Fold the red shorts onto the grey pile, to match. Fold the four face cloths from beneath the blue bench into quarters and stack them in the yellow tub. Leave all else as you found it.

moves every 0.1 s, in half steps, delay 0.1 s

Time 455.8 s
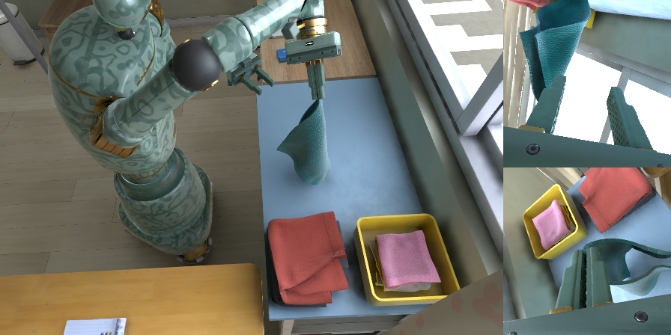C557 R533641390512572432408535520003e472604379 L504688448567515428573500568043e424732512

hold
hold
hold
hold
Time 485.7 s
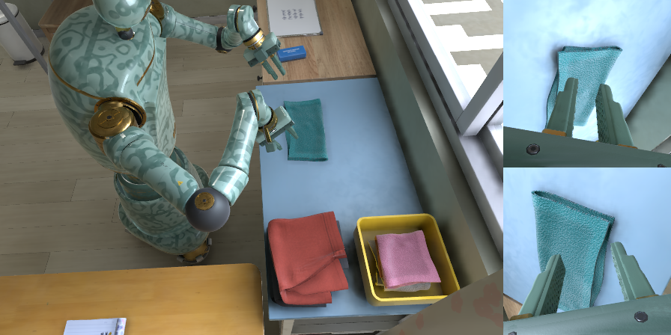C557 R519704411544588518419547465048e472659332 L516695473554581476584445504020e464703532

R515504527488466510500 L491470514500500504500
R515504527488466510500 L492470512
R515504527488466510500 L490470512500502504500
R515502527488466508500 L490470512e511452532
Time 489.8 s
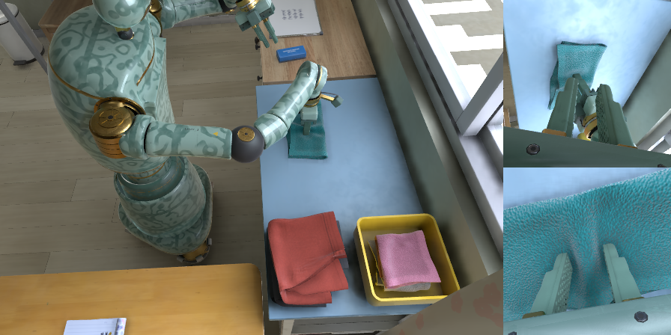C557 R535720436500600500498500400026e491666379 L510673483547585475588452504020e470672550

R498508498500500500492
hold
R498508498498500500492
hold
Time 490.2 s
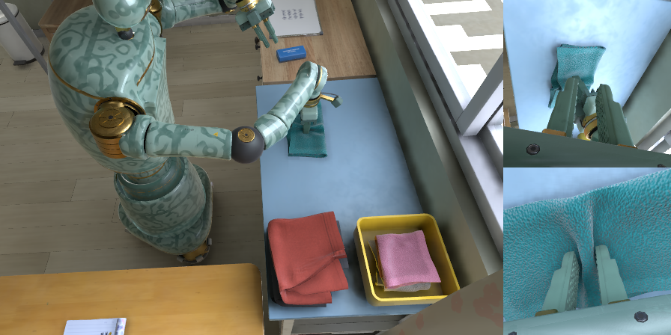C557 R535721436501600501498501400013e490666379 L510673483547585475588452504020e470672550

R500508498500500502494
hold
hold
hold
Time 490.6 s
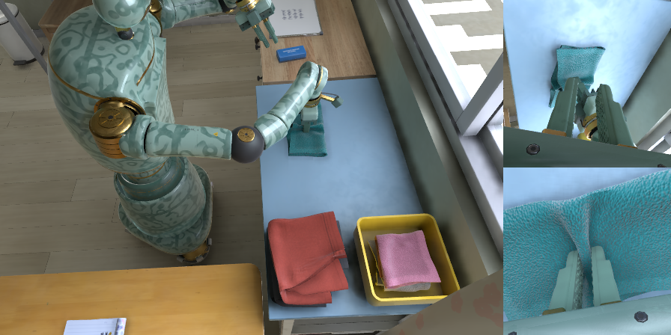C557 R535721436500600501498501400011e490666379 L510673483547585475588452504020e470672550

R498508498498500500496
hold
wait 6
R500498498
R500490498
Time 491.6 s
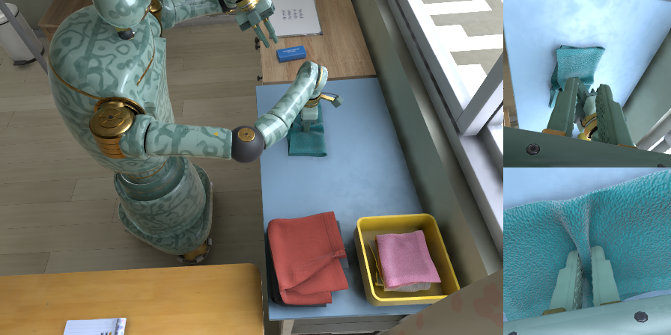C557 R535720436500600500498500400011e491666379 L510673483547585475588452504020e470672550

R498482500
R498474500500502500492
R498458500
R500444500
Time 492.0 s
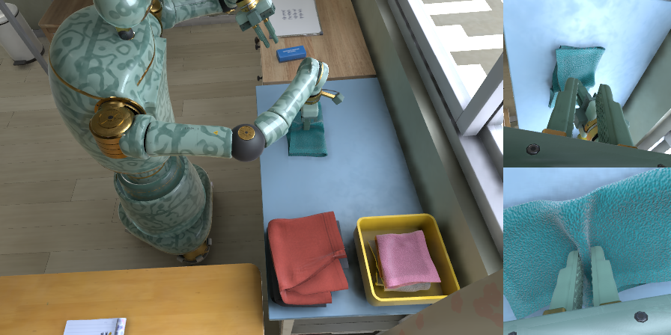C557 R535716436500600500498500400009e491664379 L510673483547585475588452504020e470672550

R500436500
R500436500e500454500
R498436500
R498434500
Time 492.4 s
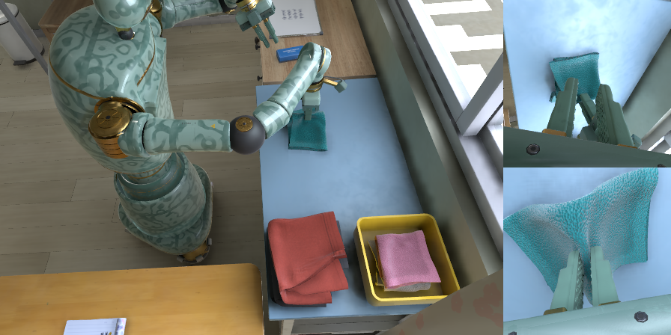C557 R535704436500600500498500400009e491656379 L510673483547585475588452504020e470672550

R498436500
R500440500
R500462500
hold
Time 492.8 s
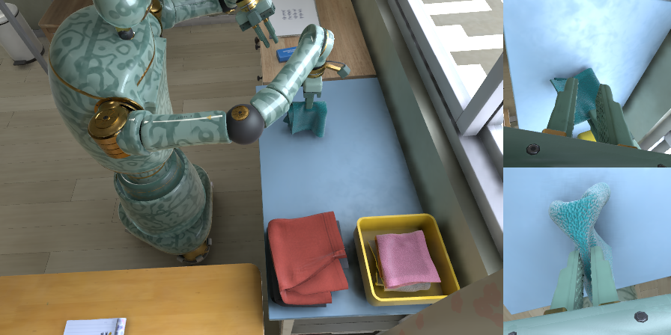C557 R535691436500600500498500400009e491648380 L510673483547585475588452504020e470672550

hold
hold
R498498500
hold
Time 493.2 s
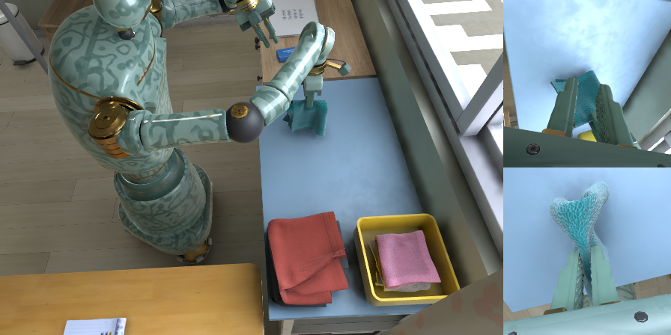C557 R535691436500600500498500400009e491646380 L510673483547585475588452504020e470672550

hold
hold
hold
hold
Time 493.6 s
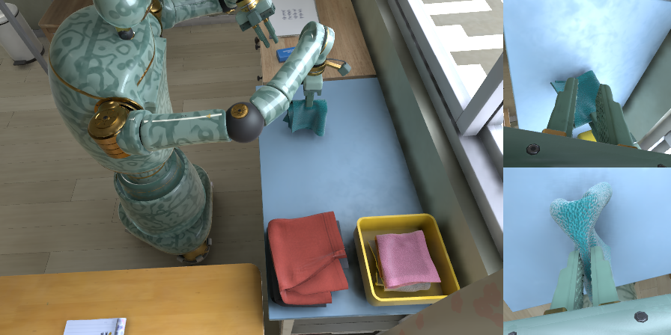C557 R535691436500600500498500400009e491646380 L510673483547585475588452504020e470672550

hold
hold
hold
hold
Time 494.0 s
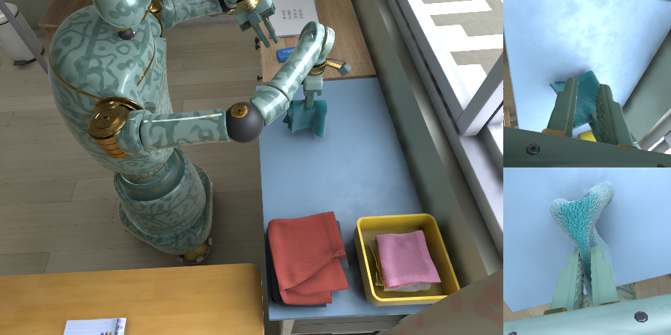C557 R535691436500600500498500400009e491646380 L510673483547585475588452504020e470672550

hold
hold
hold
hold
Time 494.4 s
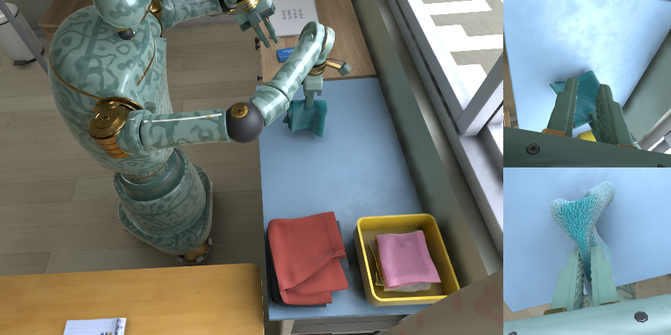C557 R535691436500600500498500400009e491646380 L510673483547585475588452504020e470672550

hold
hold
hold
hold
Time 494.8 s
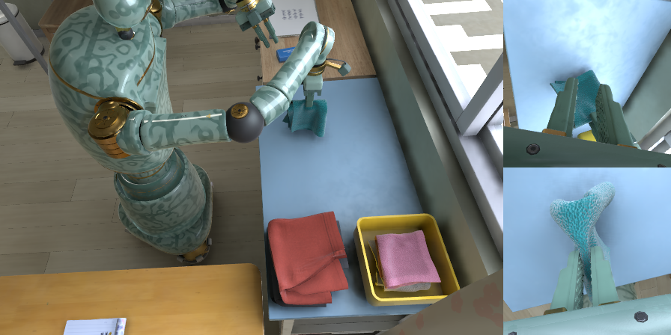C557 R535691436500600500498500400009e491646380 L510673483547585475588452504020e470672550

R501482482506500500500
R501464464510500500500
R500454454512500500500
R500456454510500500500
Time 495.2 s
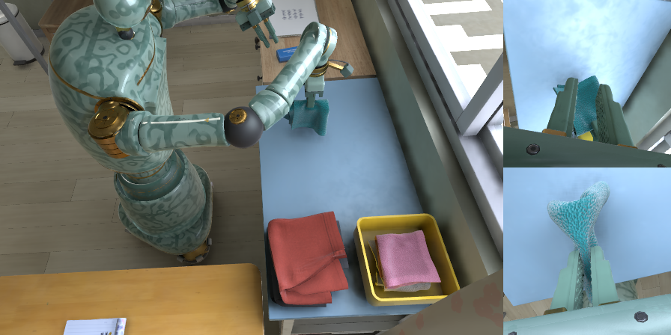C557 R535686431500600504498504400009e490645376 L510673483547585475588452504020e470672550

R500456456510500500500
R500456456512500500500
R500456456512500500500
R502454456512500500500
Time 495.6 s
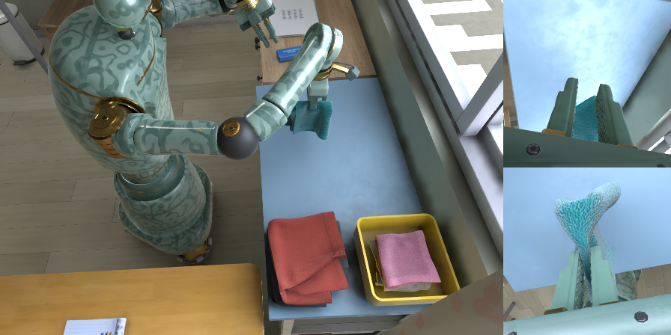C557 R535677422500599512498512401009e488642366 L510673483547585475588452504020e470672550

R502454456510500500500
R502458458510500500500
R499474472
R498490490
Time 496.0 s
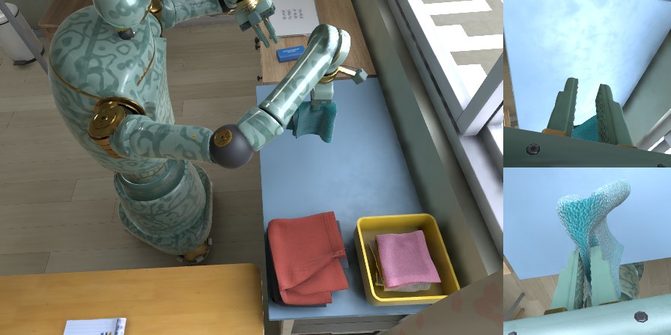C557 R536668413500598520498520402009e485640358 L510673483547585475588452504020e470672550

hold
hold
hold
hold
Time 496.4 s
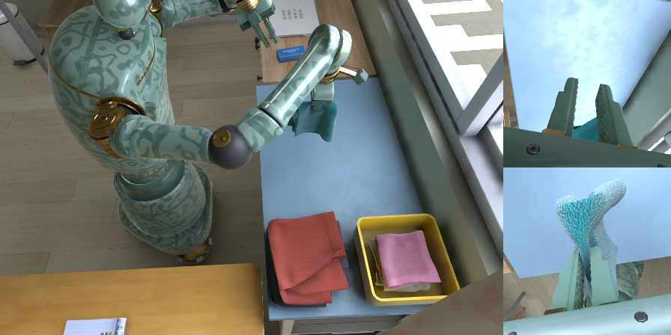C557 R536668413500598519498519402009e485639358 L510673483547585475588452504020e470672550

hold
hold
hold
hold
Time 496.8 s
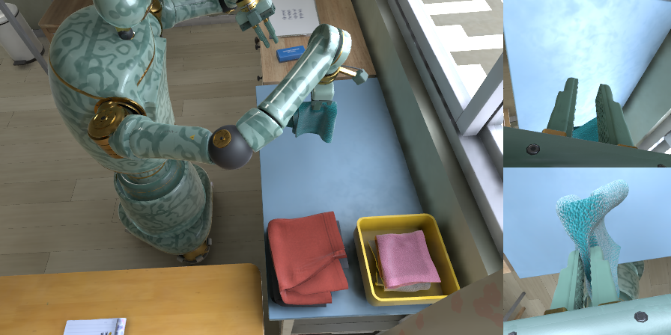C557 R536668413500598519498519402009e485639358 L510673483547585475588452504020e470672550

hold
hold
hold
hold
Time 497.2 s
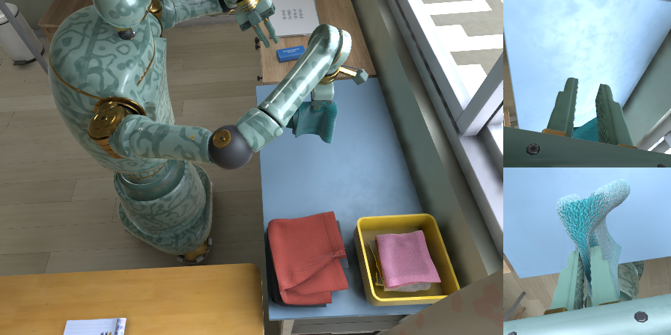C557 R536668413500598519498519402009e485639358 L510673483547585475588452504020e470672550

hold
hold
hold
hold
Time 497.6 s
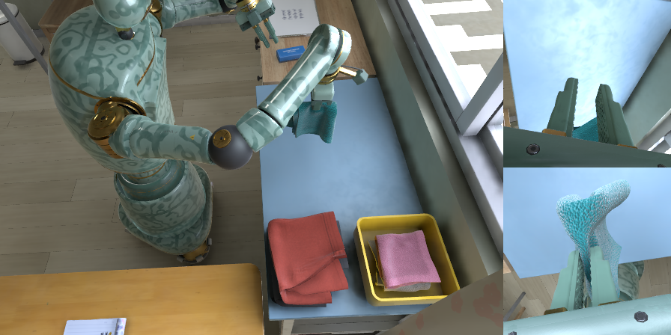C557 R536668413500598519498519402009e485639358 L510673483547585475588452504020e470672550

hold
hold
hold
hold
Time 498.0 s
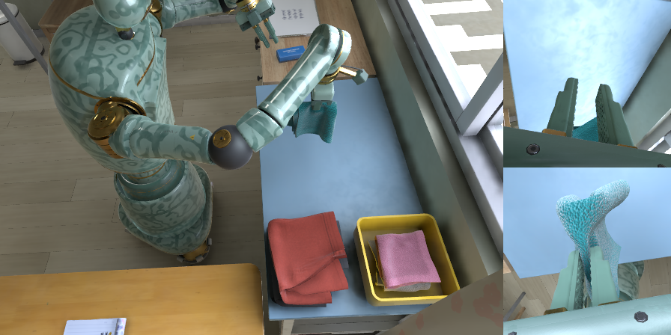C557 R536668413500598519498519402009e485639358 L510673483547585475588452504020e470672550

hold
hold
hold
hold
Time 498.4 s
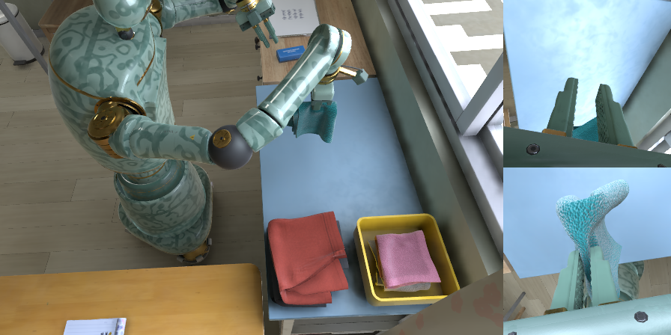C557 R536668413500598519498519402009e485639358 L510673483547585475588452504020e470672550

hold
hold
hold
hold
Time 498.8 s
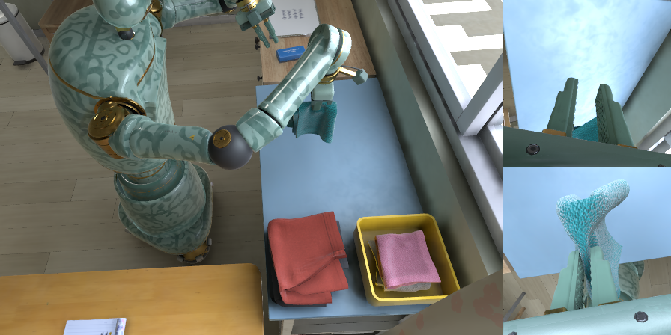C557 R536668413500598519498519402009e485639358 L510673483547585475588452504020e470672550

hold
hold
hold
hold
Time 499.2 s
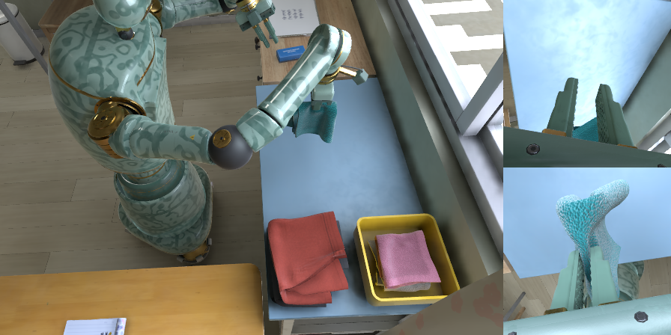C557 R536668413500598519498519402009e485639358 L510673483547585475588452504020e470672550

hold
hold
hold
hold
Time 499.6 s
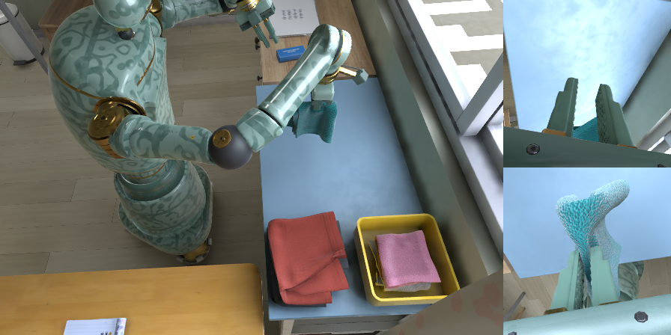C557 R536668413500598519498519402009e485639358 L510673483547585475588452504020e470672550

hold
hold
B502498500
B504496500
B507494499
